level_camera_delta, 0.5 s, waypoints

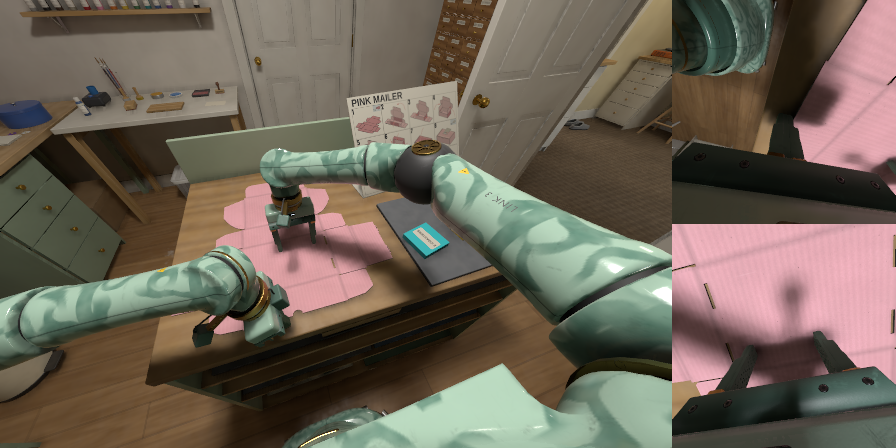R -106 474 375, 5 99 -16, -95 0 -30, 79. L -108 476 168, 24 97 7, -39 3 92, 0. Base. Head -18 47. Camera 1350, 0 73 68, 100 0 0

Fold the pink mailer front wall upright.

R501513499501500500501 L495465520538510517500 B500500500
